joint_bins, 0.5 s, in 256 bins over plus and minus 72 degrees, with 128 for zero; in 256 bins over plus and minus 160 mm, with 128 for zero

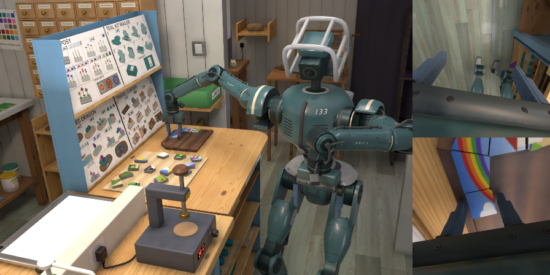R joints 53 119 -111 55 141 -62 81, -30 -781 32, 0 0 -100, -31 95 0, 51. L joints 108 36 -95 77 103 -98 41, 537 215 211, 0 0 -100, 0 -100 0, 110. Torso joints 377. Base. Camera 1554 583 886, -74 -54 -39, -57 82 -5

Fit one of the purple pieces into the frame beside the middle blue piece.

123 132 135 132 126 125 129 118 128 128 128 128 128 128 128 255 128 128 128 128
